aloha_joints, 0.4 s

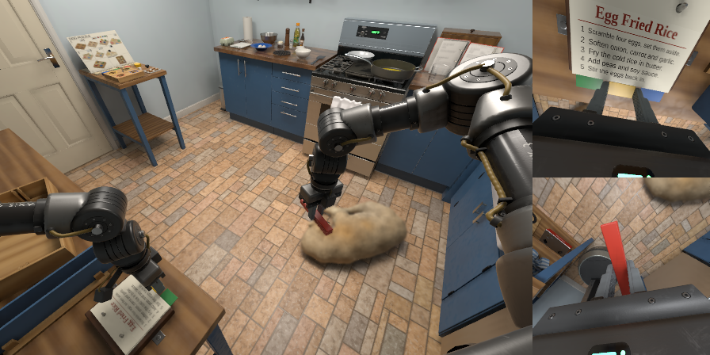R joints 105 32 -123 106 -63 6 -31, 510 -260 124, 0 0 -100, 21 -98 0, 21. L joints 88 31 -113 113 -68 -11 122, 447 221 39, 0 0 -100, 74 67 0, 43. Torso joints 835. Base. Camera 132 -19 657, 72 -17 -67, -23 -97 0
[1.534, 0.546, -1.980, 1.965, -1.185, -0.194, 2.127, 0.39, 1.836, 0.561, -2.150, 1.845, -1.097, 0.104, -0.544, 0.19, 0.835, 0.000, 0.000, 0.000]

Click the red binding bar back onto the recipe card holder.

[1.534, 0.546, -1.979, 1.964, -1.185, -0.194, 2.127, 0.53, 1.837, 0.560, -2.149, 1.845, -1.097, 0.104, -0.543, 0.00, 0.835, 0.000, 0.000, 0.000]
